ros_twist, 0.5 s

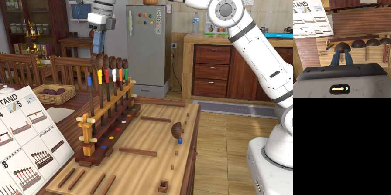R 717 -31 389, 21 -2 -98, -9 -100 0, 17. Base. Camera 393 785 542, 17 -92 -36, -98 -18 -1

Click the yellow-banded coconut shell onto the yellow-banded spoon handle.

twist: {linear: {x: -0.008, y: 0.002, z: 0.030}, angular: {x: -0.01, y: -0.03, z: 0.00}}
gripper: {position: 0.017}
cmd_vel: {linear: {x: 0.000, y: 0.000}, angular: {z: 0.000}}
